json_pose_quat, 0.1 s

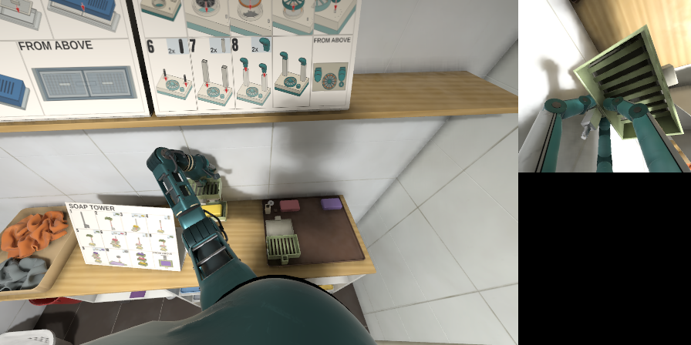R 516 378 1066, 26 7 -96, -74 66 -15, 16, tips 0 -21 151, 6 3 152, -18 10 151. Base. Head 16 49. Camera 105 21 1671, 63 18 -75, 27 -96 0
{"arm": {"position": [0.516, 0.378, 1.066], "rotation": [0.137, -0.413, 0.900, -0.021], "gripper": 0.016, "thumb": [0.000, -0.021, 0.151], "index": [0.006, 0.003, 0.152], "middle": [-0.018, 0.010, 0.151]}, "base": [0.000, 0.000, 0.000], "head": [0.276, 0.850]}

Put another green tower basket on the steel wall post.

{"arm": {"position": [0.515, 0.378, 1.044], "rotation": [0.175, -0.410, 0.895, -0.023], "gripper": 0.000, "thumb": [0.000, -0.012, 0.147], "index": [-0.001, -0.001, 0.148], "middle": [-0.006, 0.005, 0.145]}}
